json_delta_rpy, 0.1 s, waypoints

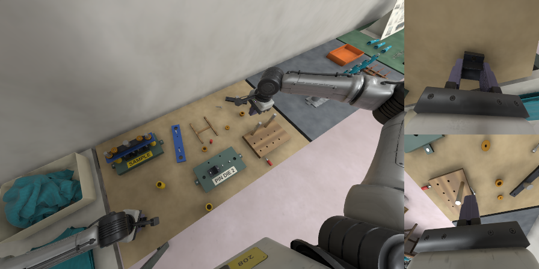R 469 -401 194, 0 0 -100, 100 0 0, 0. L 269 246 32, 0 0 -100, -88 47 0, 36. Base. Head -24 62. Camera 218 -26 701, 42 -19 -89, -41 -91 0

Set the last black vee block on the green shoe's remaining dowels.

{"right": {"position": {"x": 0.8, "y": 1.0, "z": -0.8}, "rotation": {"roll": -0.2, "pitch": -0.1, "yaw": 0.4}}, "left": {"position": {"x": 5.3, "y": -11.0, "z": 21.6}, "rotation": {"roll": 0.0, "pitch": 0.0, "yaw": -0.3}, "grip": 0.00}, "base": {"forward": -0.5, "left": -0.1, "turn_left": 0.0}, "head": {"pan": 0.2, "tilt": 0.0}}
